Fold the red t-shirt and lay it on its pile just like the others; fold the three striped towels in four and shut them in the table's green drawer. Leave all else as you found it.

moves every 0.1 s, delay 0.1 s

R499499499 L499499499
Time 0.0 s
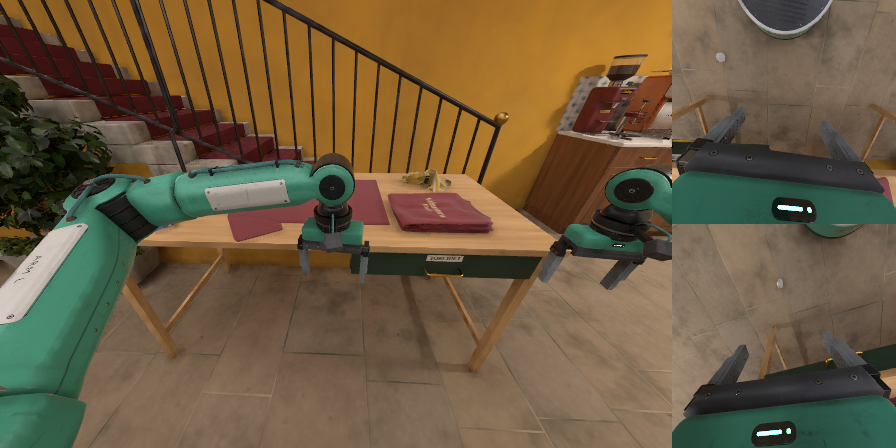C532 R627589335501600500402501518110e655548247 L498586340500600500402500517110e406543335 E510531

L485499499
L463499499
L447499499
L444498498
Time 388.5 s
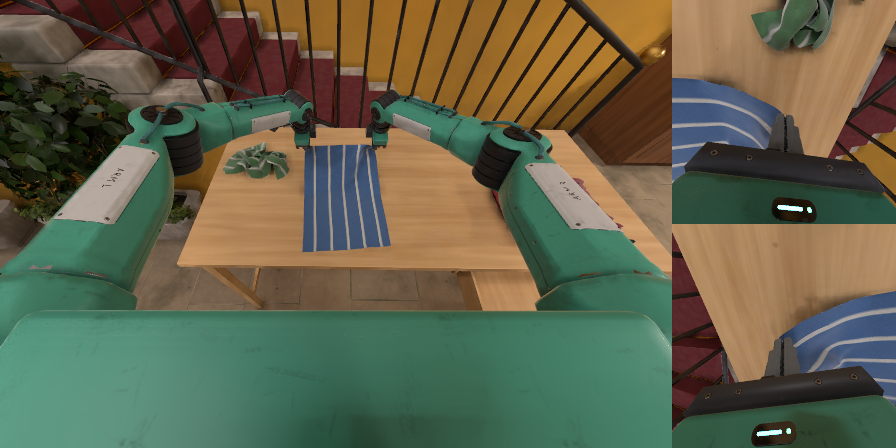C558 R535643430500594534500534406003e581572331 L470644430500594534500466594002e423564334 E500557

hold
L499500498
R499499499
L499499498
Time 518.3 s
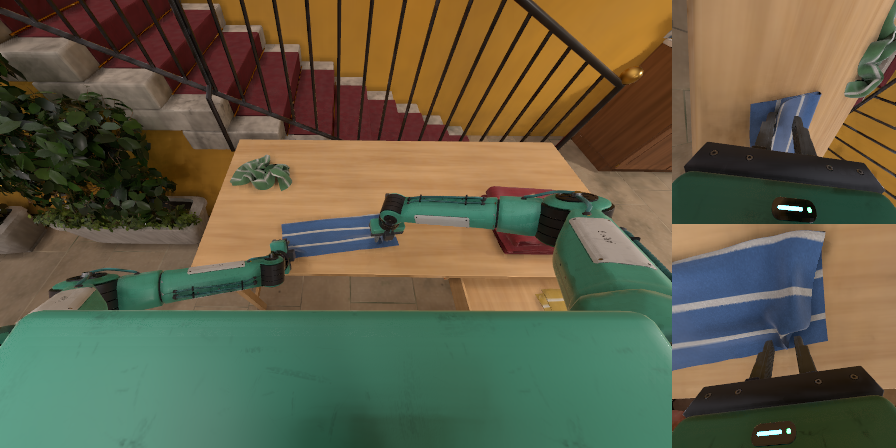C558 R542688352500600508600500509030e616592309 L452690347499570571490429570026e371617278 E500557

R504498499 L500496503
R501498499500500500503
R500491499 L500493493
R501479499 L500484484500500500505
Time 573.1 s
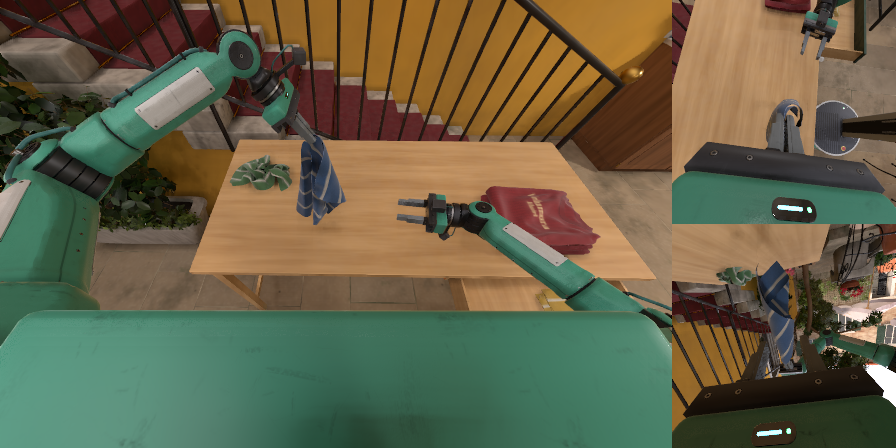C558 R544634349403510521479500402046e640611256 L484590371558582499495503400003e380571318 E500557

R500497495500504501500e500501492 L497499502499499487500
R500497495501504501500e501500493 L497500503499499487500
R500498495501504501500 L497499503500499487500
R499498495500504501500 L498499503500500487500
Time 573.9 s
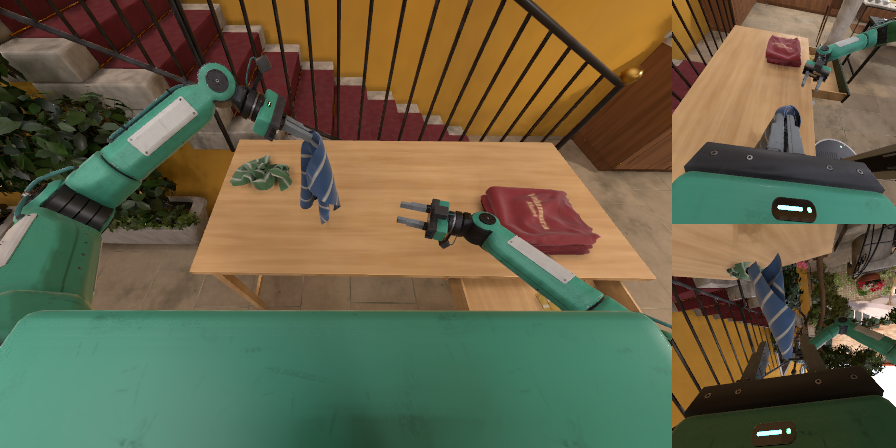C558 R544633346406507532468500405046e640613247 L482591375585553500498503400003e374585309 E500557

L499499500500500497500
hold
hold
R500499498
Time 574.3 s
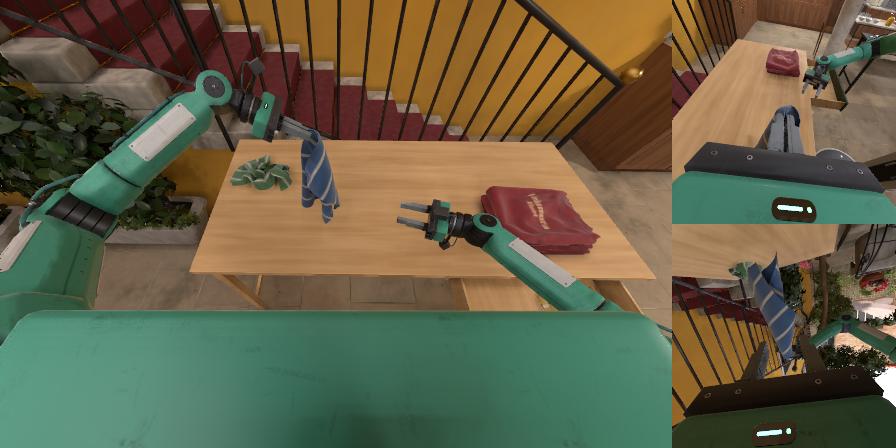C558 R544632345406508534466500406046e640613245 L482590376588547500498503400003e374588307 E500557

hold
L500499498
hold
L500499498
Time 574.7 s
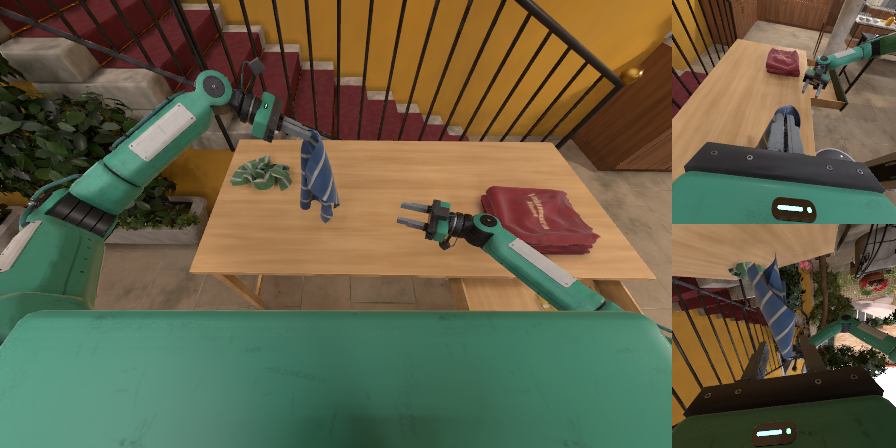C558 R545632345406508534466500406046e640613245 L482590375588547500498503400003e374588308 E500557

hold
hold
hold
hold
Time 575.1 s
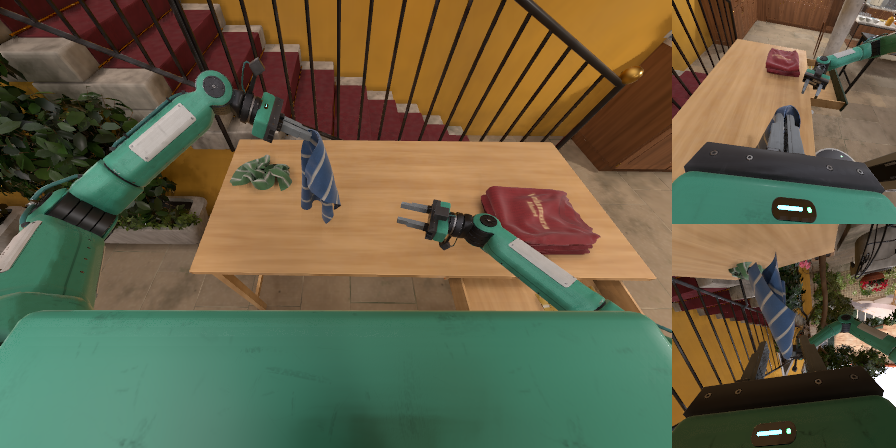C558 R545632345406508533466500406046e640613245 L482590375588547500498503400003e374588307 E500557

hold
hold
hold
hold
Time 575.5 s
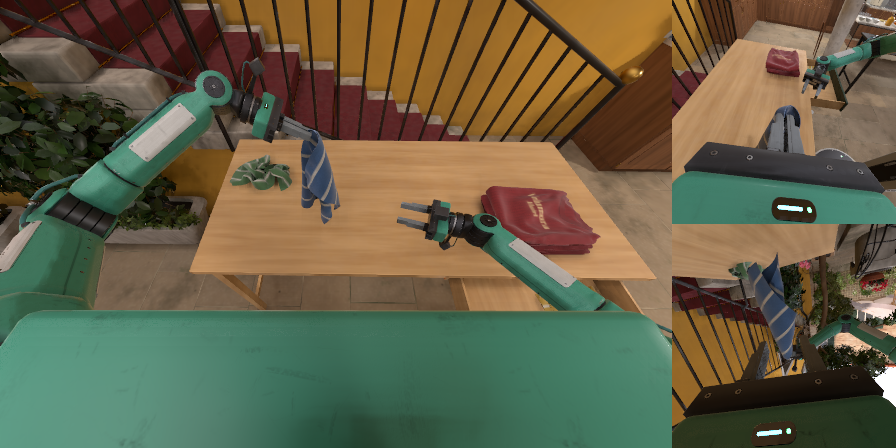C558 R545632345406508533466500406046e640613245 L482590375588547500498503400003e374588307 E500557

hold
hold
hold
hold
hold
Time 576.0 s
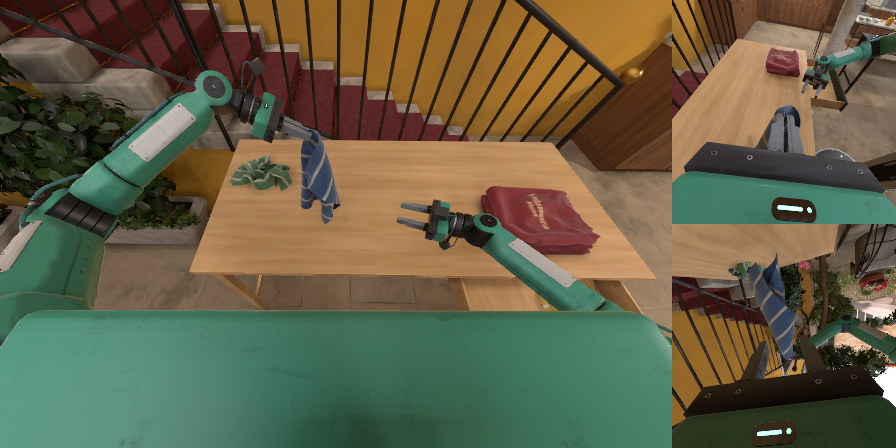C558 R545632345406508533466500406046e640613245 L482590375588547500498503400003e374588307 E500557

hold
hold
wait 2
R496500503501498504500 L500484496
R492501507501495507500 L501469494
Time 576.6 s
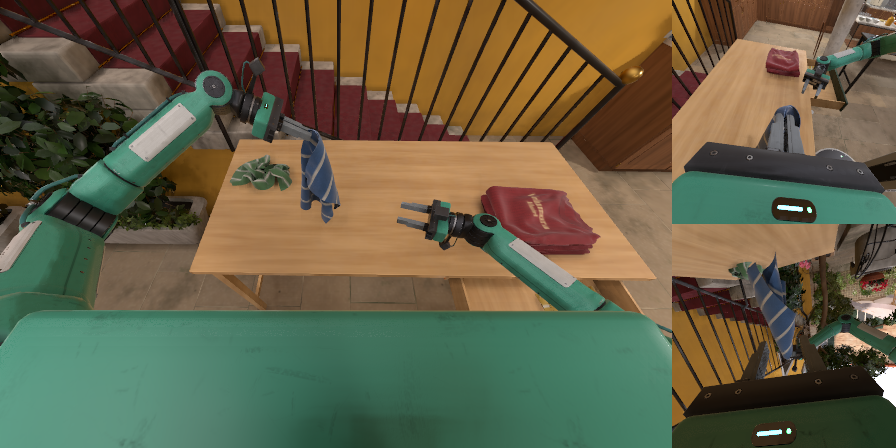C558 R545632345406508533466500406046e640613245 L482590375588547500498503400003e374588307 E500557

R490502509501494507500 L501463494
R490501509502494507500 L501463494
R491501509502493507500 L501463494
R491501509501493507500 L502463493e502481508
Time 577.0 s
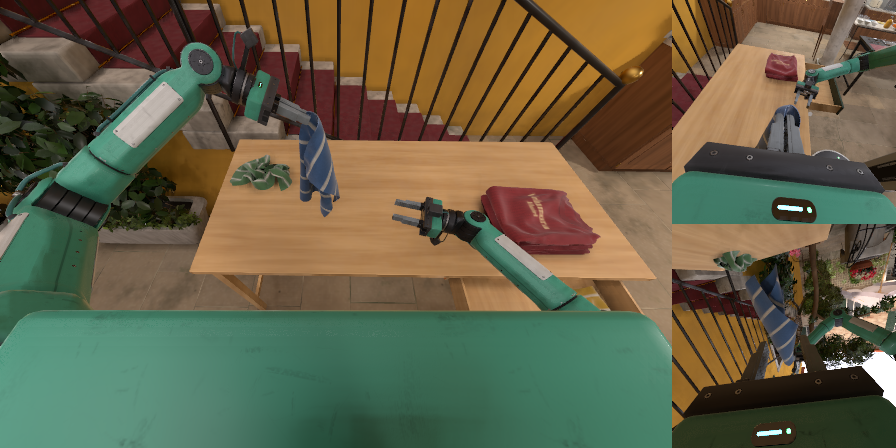C558 R540633350403495524476499403046e630624252 L483574373588547500498503400003e374580310 E500557

R491501508501494507500e473519515 L502464493e502480507
R491502508501494507500e472519515 L501464493
R491502508501494507500 L501464493
R492501509502494507500 L501463494
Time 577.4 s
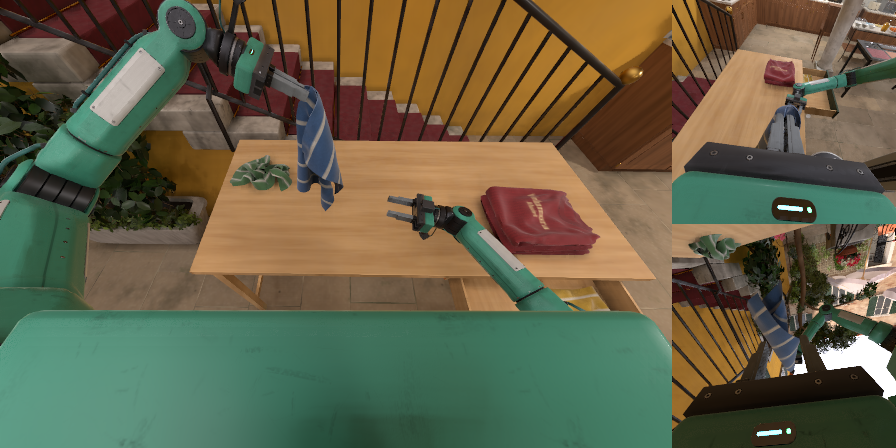C558 R537634353402486515485498401046e622630257 L484561371588547500498503400003e374574312 E500557

R492501509502494507500 L501464494
R492501508501494507500e474510521 L502464494
R491501508501493507500e470511520 L502463494
R492501507501494506500e473508520 L501466494
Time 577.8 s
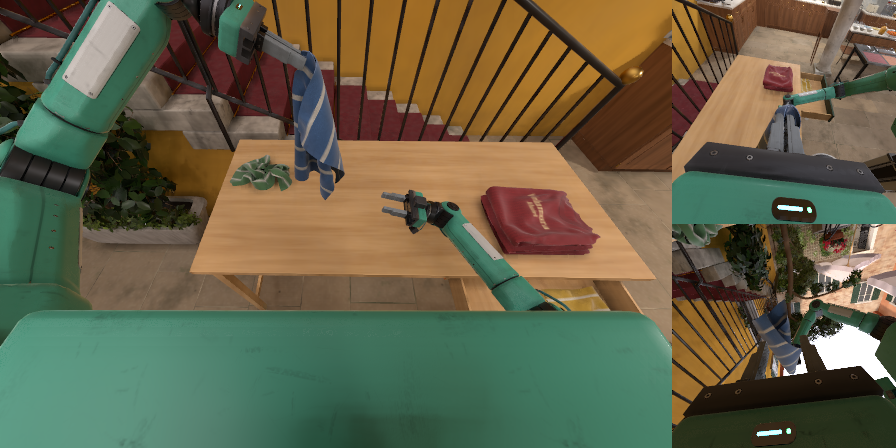C558 R534635358403475506494499400046e612634265 L484545369588547500498503400003e376566315 E500557

R495500504501497504500 L500479495
L500492497
hold
hold
